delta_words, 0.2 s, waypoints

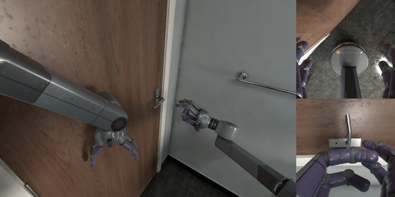R 182 548 671, -81 0 58, 0 -100 0, 0, tips 22 35 125, 22 45 176, -22 45 176, -22 26 117. L -139 554 377, 0 100 0, 99 0 16, 151, tips 22 88 176, 22 -88 176, -22 -88 176, -22 88 176. Camera 1557, 0 57 82, 100 0 0

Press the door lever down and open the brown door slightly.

R down 10 tipaway 0t500500500i500500500m500500500r500500501 L down 10
